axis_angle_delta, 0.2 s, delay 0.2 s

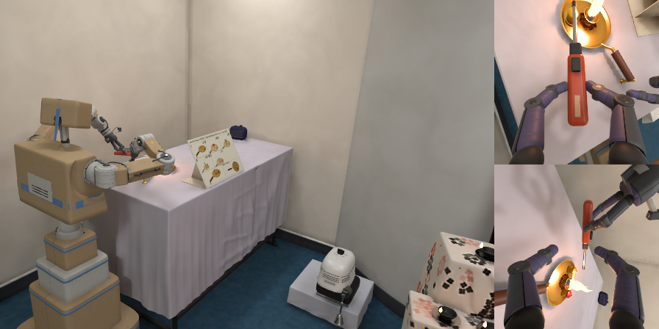R 469 73 1063, 39 78 -49, 38 35 86, 58, tips 0 -38 146, 0 37 147. L 506 183 1039, 41 -40 -82, -24 -92 32, 23, tips 0 20 145, 0 -19 146. Base. Camera -935 -1582 1765, 81 49 -33, 53 -84 6

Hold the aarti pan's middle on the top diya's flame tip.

right position: -1.2 -0.3 -3.8; rotation: -0.71 -0.41 0.57 36.5; gripper: 6.2; thumb: 0.0 -0.2 0.0; index: 0.0 0.2 0.0
left position: 7.8 4.1 -1.9; rotation: 0.59 -0.55 0.59 15.1; gripper: 0.9; thumb: 0.0 -2.8 -1.4; index: 0.0 3.7 -2.1
